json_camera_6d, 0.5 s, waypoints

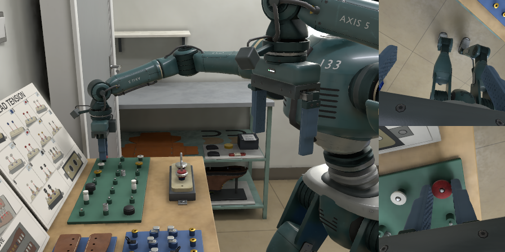R -274 91 1357, 1 96 29, -4 -29 96, 25. L 146 15 681, 1 95 30, -44 -26 86, 110. Base. Camera 518, -1 -96 -30
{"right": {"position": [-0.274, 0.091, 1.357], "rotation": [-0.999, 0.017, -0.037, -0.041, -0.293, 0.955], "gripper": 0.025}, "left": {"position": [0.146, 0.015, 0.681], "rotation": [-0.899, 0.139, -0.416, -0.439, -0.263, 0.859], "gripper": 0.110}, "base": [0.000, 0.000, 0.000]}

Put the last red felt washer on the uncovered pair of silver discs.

{"right": {"position": [-0.240, 0.059, 1.327], "rotation": [-0.999, 0.017, -0.037, -0.041, -0.293, 0.955], "gripper": 0.019}, "left": {"position": [0.146, 0.015, 0.681], "rotation": [-0.899, 0.139, -0.416, -0.439, -0.263, 0.859], "gripper": 0.110}, "base": [0.000, 0.000, 0.000]}
